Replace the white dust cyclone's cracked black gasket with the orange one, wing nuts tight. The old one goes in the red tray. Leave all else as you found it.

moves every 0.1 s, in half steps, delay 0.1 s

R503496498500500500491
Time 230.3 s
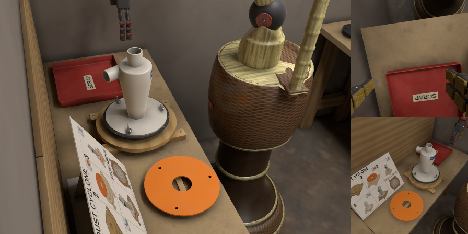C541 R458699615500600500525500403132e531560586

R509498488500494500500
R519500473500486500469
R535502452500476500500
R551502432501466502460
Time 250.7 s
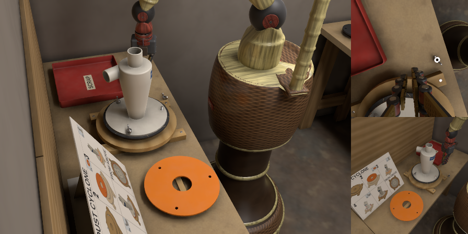C541 R481719562501600500600499497006e527555563

R406484457494552494500
R413488444491552489500
R423492426489550481500
R437496414487548477500
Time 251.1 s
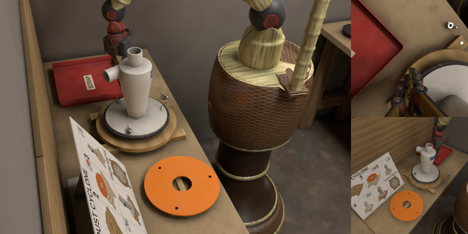C541 R460716552507600495591491459000e518561559

R465502407488540479500
R491506408491528484500
R512506429494514494500
R522504453497504499500
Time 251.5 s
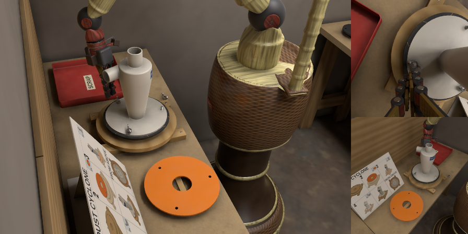C541 R453718532519597485574476438000e510570552

R518502478
R506500494
R501498502
hold
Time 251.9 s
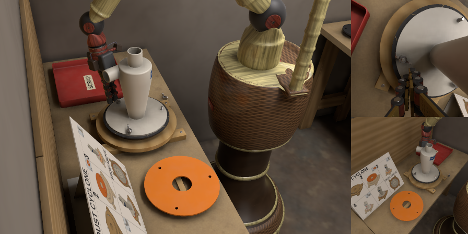C541 R456718528519597484574475437000e510570549

R500498504
R493500511
R483504519
R480512521
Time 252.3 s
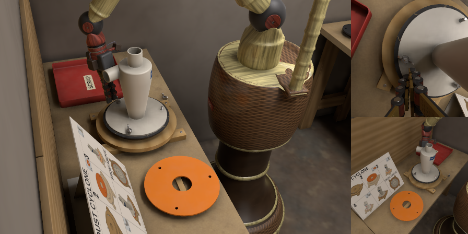C541 R454719529519597484574475438000e509571550

R484520516
R492522509498500501500
R505520501
R526510485
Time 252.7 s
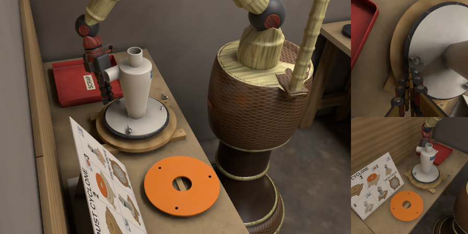C541 R451724532519597483574474438000e505575551

R549500472
R563496485
R567496512
R555496540
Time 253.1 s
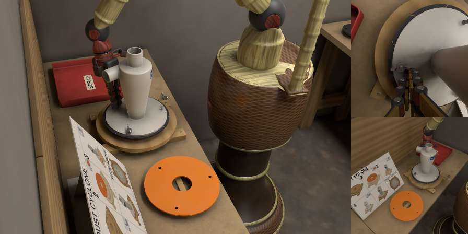C541 R461725528519597484574475438000e508572549

R534496559
R506498568
R481498564
R456498536
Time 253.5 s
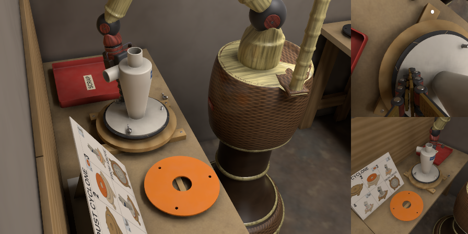C541 R466725540519597483574475438000e511569555

R445498504
R443496473
R451496450
R472496438
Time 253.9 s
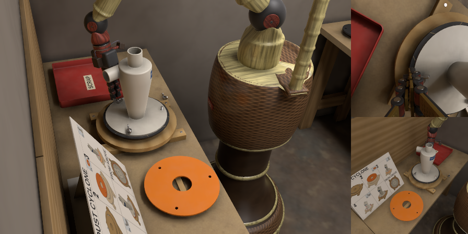C541 R455725540519597483574474438000e507574557

R500496440
R533494456
R558494476
R569496504
